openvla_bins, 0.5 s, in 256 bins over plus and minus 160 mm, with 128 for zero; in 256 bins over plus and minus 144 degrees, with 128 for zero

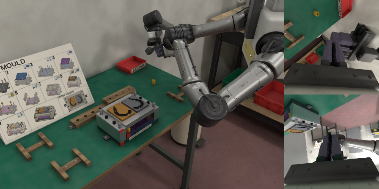R 87 -195 1246, 21 96 -16, 95 -16 25, 6. L 97 -195 1204, -21 21 95, -23 -96 17, 6. Base. Camera 754, 1 -83 -56

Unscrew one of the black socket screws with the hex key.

128 128 128 128 128 128 1 128 128 128 128 128 128 0 128 128 124
